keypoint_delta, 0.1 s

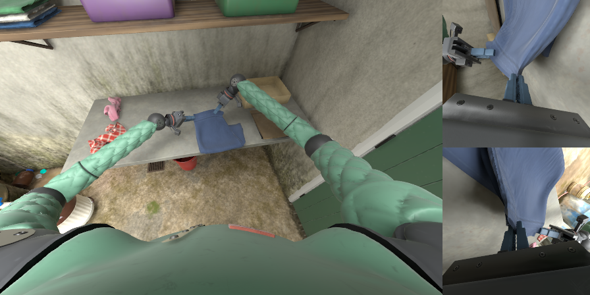R -31 612 684, -57 80 -16, -25 -36 -90, 4. L -170 625 641, 74 41 54, -56 82 15, 4. Base. Head 0 55. Camera 1571, 0 82 57, 100 0 0

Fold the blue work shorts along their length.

R498525521499497485501498494 L494518521507506485501512490 B500500500 E501500
